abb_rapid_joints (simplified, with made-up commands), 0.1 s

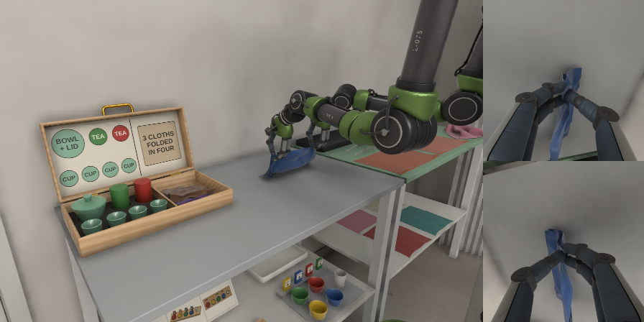R joints -22 3 96 -23 -50 -151, 569 -68 946, 22 0 -98, -98 0 -22, 0, tips 0 -7 146, 12 7 146, -12 8 147. L joints -12 -1 100 -15 -48 -161, 569 149 947, 22 0 -98, 97 4 22, 0, tips 0 10 145, 12 -4 147, -12 -3 147. Torso joints 768. Base. Camera -183 898 1290, 74 -58 -32, -62 -78 -1
T_ROB_R: MoveAbsJ [-22.4,2.8,95.7,-22.8,-50.3,-150.9], v10, fine, tool0;
T_ROB_R: g_MoveTo 0.0;
T_ROB_R: Set_thumb [0.0,-7.2,145.5];
T_ROB_R: Set_index [11.5,7.4,146.2];
T_ROB_R: Set_middle [-11.5,7.6,146.9];
T_ROB_L: MoveAbsJ [-11.6,-0.8,99.7,-14.8,-47.7,-161.1], v10, fine, tool0;
T_ROB_L: g_MoveTo 0.0;
T_ROB_L: Set_thumb [0.0,9.8,145.1];
T_ROB_L: Set_index [11.5,-4.4,146.6];
T_ROB_L: Set_middle [-11.5,-3.5,146.8];
Set_torso [767.8];
Set_base [0.0,0.0,0.0];

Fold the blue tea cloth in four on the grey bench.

T_ROB_R: MoveAbsJ [-24.0,-1.5,96.4,-27.7,-45.1,-145.4], v200, fine, tool0;
T_ROB_R: g_MoveTo 0.6;
T_ROB_R: Set_thumb [0.0,16.6,131.9];
T_ROB_R: Set_index [11.5,-9.8,137.7];
T_ROB_R: Set_middle [-11.5,-12.7,137.0];
T_ROB_L: MoveAbsJ [-12.4,-5.4,100.4,-18.0,-41.5,-157.3], v200, fine, tool0;
T_ROB_L: Set_thumb [0.0,-13.9,131.7];
T_ROB_L: Set_index [11.5,13.8,137.0];
T_ROB_L: Set_middle [-11.5,15.8,136.2];
Set_base [0.0,-0.1,0.0];
